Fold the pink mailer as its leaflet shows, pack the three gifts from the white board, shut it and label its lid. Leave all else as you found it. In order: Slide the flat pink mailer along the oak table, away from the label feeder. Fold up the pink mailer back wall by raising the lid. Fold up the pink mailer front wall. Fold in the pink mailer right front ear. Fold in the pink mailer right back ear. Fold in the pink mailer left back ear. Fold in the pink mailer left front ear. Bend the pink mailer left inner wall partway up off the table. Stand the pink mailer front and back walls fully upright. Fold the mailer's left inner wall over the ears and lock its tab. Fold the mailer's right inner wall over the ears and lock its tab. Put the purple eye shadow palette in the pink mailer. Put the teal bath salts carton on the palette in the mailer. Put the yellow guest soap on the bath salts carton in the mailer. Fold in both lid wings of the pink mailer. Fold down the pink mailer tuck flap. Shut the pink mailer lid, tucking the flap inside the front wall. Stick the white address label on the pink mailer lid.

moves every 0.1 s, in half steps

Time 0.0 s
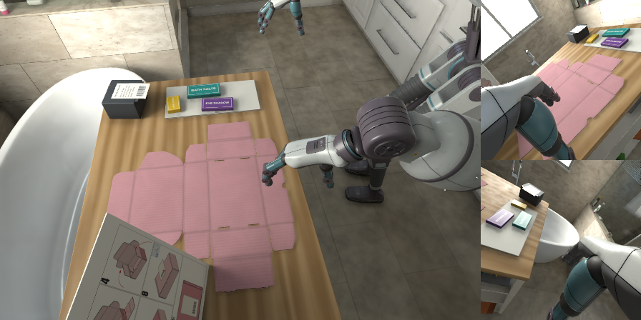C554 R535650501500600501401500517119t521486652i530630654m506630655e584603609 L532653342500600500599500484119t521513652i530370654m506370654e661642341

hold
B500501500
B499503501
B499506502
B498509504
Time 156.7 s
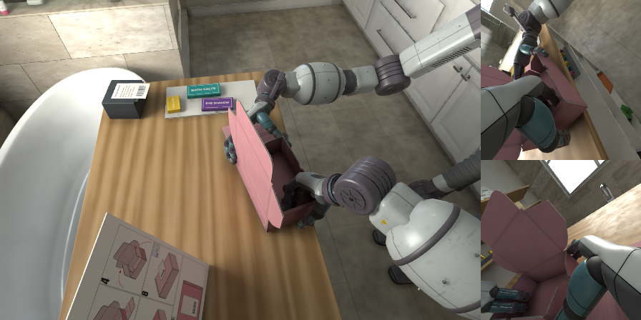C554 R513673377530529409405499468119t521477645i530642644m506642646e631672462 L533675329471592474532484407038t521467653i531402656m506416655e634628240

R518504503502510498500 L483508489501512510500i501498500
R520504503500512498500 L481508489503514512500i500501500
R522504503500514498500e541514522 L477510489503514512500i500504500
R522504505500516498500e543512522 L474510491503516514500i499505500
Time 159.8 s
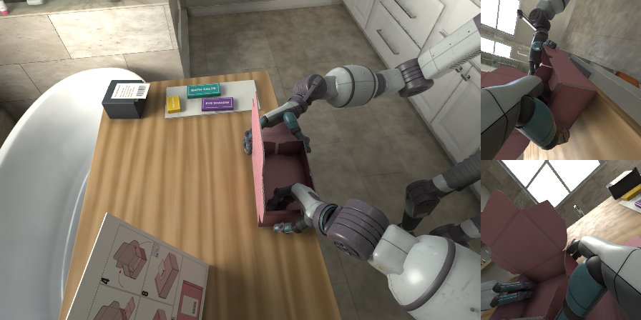C554 R525673378500529404400499500119t522474645i531643643m507643646e656681469 L520676326443582497505500400024t522462653i530414655m505420655e641630237

Lt500496500m500499499
Ri499498501m500498500 Lt500496500
Rt499502501 Lt500496500
Rt499503501i499497501m500498500 Lt500496500
Lt500492497i500506499m501503499
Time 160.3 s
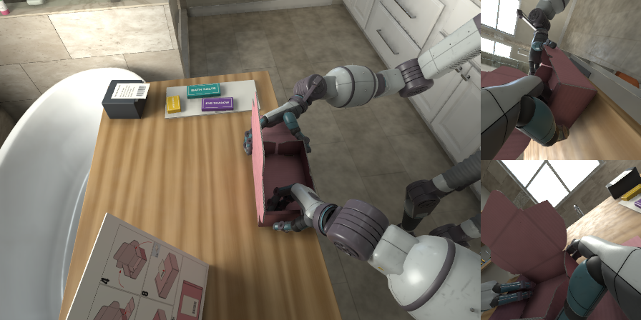C554 R525673378500529404400499500119t521474644i531642644m507642645e656681469 L520676326443582497505500400021t522457654i530413655m505418654e641630237

Rt499504501i498497501m500498500 Lt502482493i500514497m501507498
L500500500t503473488i500520494m501511496
Rt499504502 Lt503475490i500515496
Rt500504502i499497501 Lm500507497
Ri499496501m500497501
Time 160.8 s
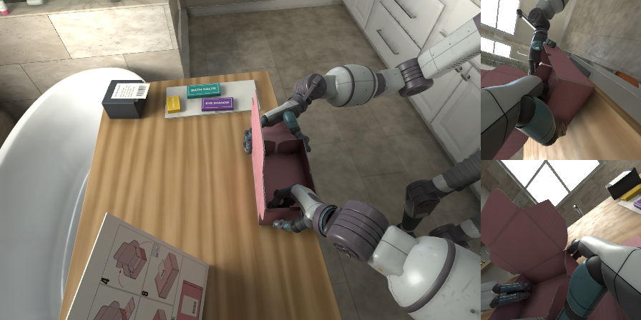C554 R525673379500529404400499500119t521474644i530642643m506642645e656681469 L520676325443582497505500400004t522449651i530425652m506424652e641630237

Rt500505502 Lt503479492m500507498
Rt500506502 Li500509497
L502500504502500504500m500508497
Rt501506502i499496502 L504502506501500514500t503478491i500510497m500509497
Rt501506502m500497501 L506504506499500522500e527508487
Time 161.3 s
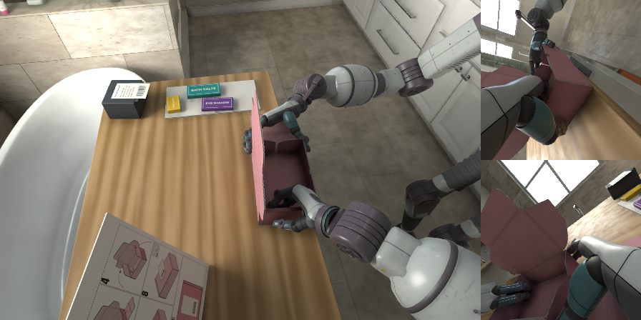C554 R525673379500529404400499500119t521475644i530642643m506642645e657681469 L520676325438579497505501400004t522449651i530425652m506425653e642631236

L506502506499500526500t504478491
L506500506499500526500
Rt501506503i500495502 L506504506501500526500
Rm500496501 L504502506501500522500
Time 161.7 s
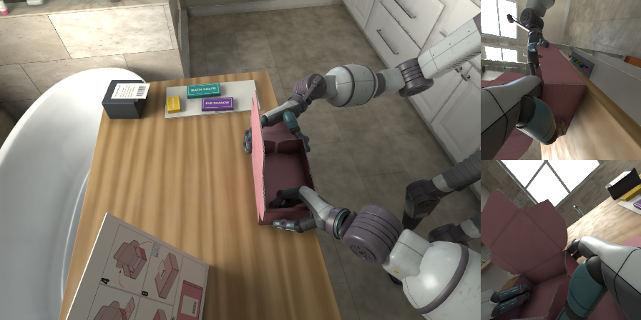C554 R525673379500529404400499500119t521475644i530642643m506642645e657681469 L520676326426567496506501400004t522450651i530426652m506425654e648633234

Ri500494502 L504500504499500514500
hold
Rt501507503
Rt501508503i499495502m500496501
hold
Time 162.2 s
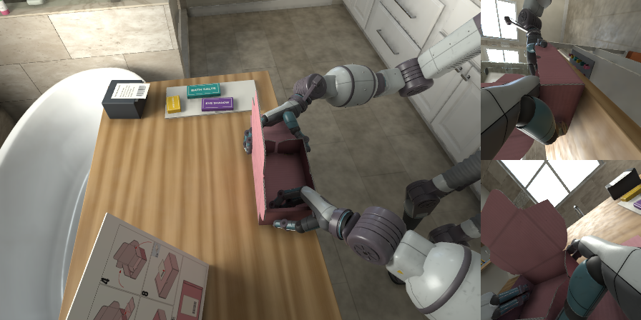C554 R525673379500529404400499500119t521475644i531641643m506642645e657681469 L520676326424565496506500400004t522450652i530426652m506425654e650635234

L502504504502500506500
Ri499495503 L502508504501500510500
Rt502509504m501496502 L504512504499500514500
L504516504499500514500
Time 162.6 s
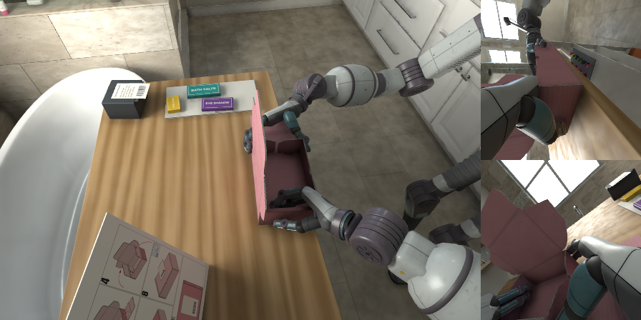C554 R525673379499529404400499500119t520475644i531642644m507642645e657681469 L520676326421562495506500400004t522450652i530426652m506425654e651636234

L504522504499502516500
Ri499494502 L502526504499502518500t503476490i499510497m501507497
Rm499496501 L502528504497502518500
Rt503510504
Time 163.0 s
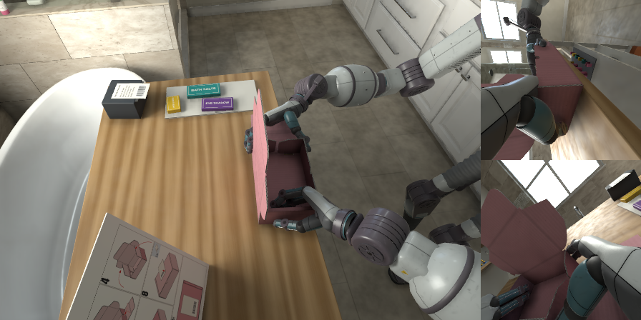C554 R525673379499529404400498500119t520474644i531641644m507642646e657681469 L521676326420560495506501400004t522450652i530427652m506426654e652636234

L502528502
R496504494t503511504 L502528502499502518500
Rm499496501
Ri498494502
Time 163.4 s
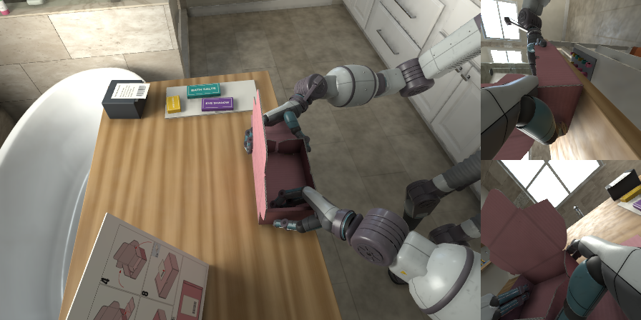C554 R525673379499529404400498500119t521475644i531642644m507642646e657681469 L520676326421561496507501400004t521450652i530427653m506426654e652636234

Rt502511504 L502524502497502516500
Rt502512504m499495501 L500518502498502508500
L498510502498502502500
L498502502500502498500
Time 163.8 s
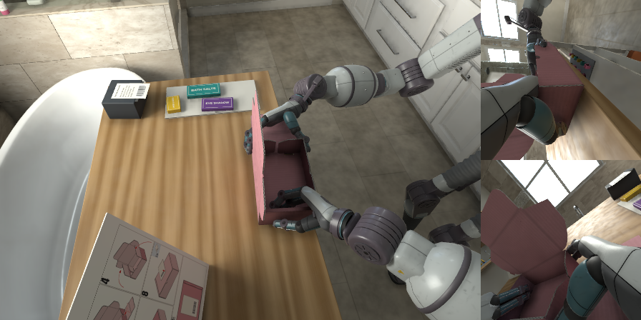C554 R525673379500529404400499500119t522475644i530642644m506642646e657681469 L520676326424565495506500400004t521450652i529426653m506426654e650635234

L500498502500502498500t502486495i500506498m500504498
L500498502500502500500t500499500i500501500m500501500
Rt501512504 L498498504t500501500i500499500m500499500
Rt500512504 L492498502
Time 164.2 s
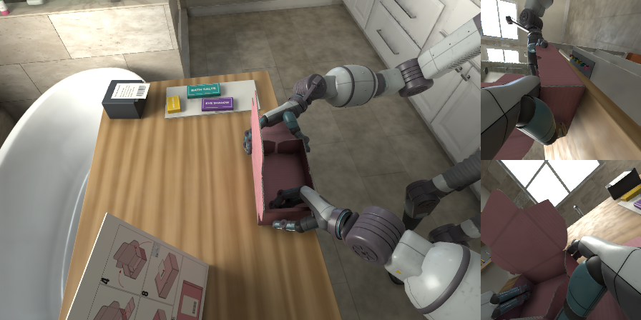C554 R524673379500529404400499500119t523476645i530642644m506642646e657681469 L520676326425566496506501400008t521453653i530425653m506425654e649634234

Ri500493502 L486500501500500502500
L482500499i500501500
Rt499511504m500495501 L484502501t500497499
Lt499496499
